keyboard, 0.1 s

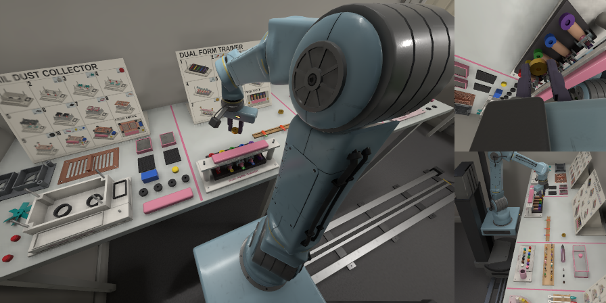R 16 380 447, 0 100 1, 93 0 -37, 25. Base. Camera 502, 0 75 66, 100 0 0

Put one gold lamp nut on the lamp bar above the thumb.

> a15 r7 s21 x10
